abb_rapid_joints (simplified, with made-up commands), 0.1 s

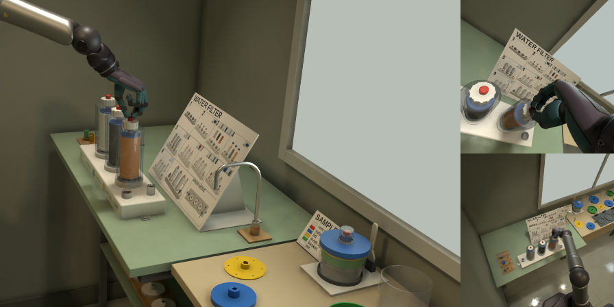R joints -23 20 -46 95 33 35 -27, 590 -109 258, 3 -1 -100, 98 -18 3, 4, tips 15 38 124, 23 56 125, 6 57 125, -10 40 66, -22 39 60. Torso joints 627. Base. Camera 90 -1597 744, 46 82 -35, 89 -46 8
MoveAbsJ [-22.7,20.0,-46.2,94.7,32.9,35.3,-27.5], v10, fine, tool0;
g_MoveTo 3.9;
Set_thumb [15.3,37.7,123.5];
Set_index [23.3,56.2,124.9];
Set_middle [6.4,57.0,124.9];
Set_ring [-9.7,40.4,65.7];
Set_little [-21.5,38.9,59.5];
Set_torso [626.9];
Set_base [0.0,0.0,0.0];

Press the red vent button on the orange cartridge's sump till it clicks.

MoveAbsJ [-22.6,20.2,-46.1,94.8,33.0,35.1,-27.6], v20, fine, tool0;
g_MoveTo 5.3;
Set_thumb [15.3,36.6,123.8];
Set_index [23.3,56.9,125.0];
Set_middle [6.4,56.7,125.8];
Set_ring [-9.7,40.5,65.4];
Set_little [-21.1,38.9,59.0];
Set_base [-0.1,0.0,0.0];
